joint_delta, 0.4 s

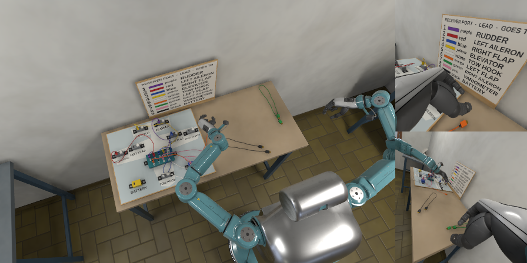R joints 101 81 -63 89 124 -80 -23, 474 -388 242, -4 31 -95, 75 64 18, 15, tips 15 26 124, 15 68 126, 7 44 74. L joints 98 39 -88 98 27 -68 145, 706 171 156, 65 -49 -58, -60 -80 0, 14, tips 15 -26 124, 15 -68 126, 7 -43 74. Torso joints 232. Base. Camera 97 422 1356, 41 -12 -90, -32 -95 -2

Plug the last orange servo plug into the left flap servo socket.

R500500500500500500500501t500499501i500500500m500500500 L488501500531476441540501t500500501i500500500m500500500
